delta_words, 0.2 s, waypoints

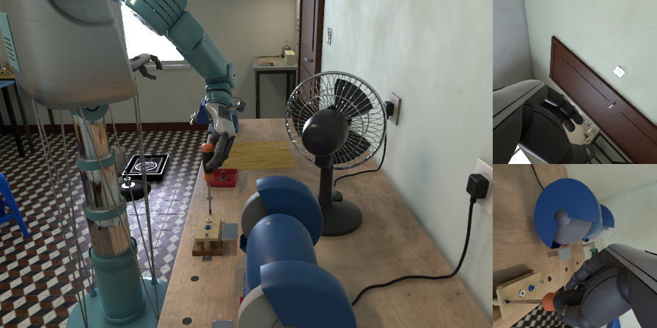R -93 385 883, -41 89 -21, 40 -3 -92, 22, tips 15 28 124, 20 64 125, 4 67 125. L -388 323 1705, 42 65 63, -44 75 -49, 31, tips 15 -24 124, 21 -70 126, 4 -70 125. Base. Camera 577, -1 41 91, 100 2 0

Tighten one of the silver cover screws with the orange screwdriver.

R left 1 up 7 ccw 1 close 15t503518495i500489497m500492497 L right 1 close 1t500500500i500499500m500500500 B500500500
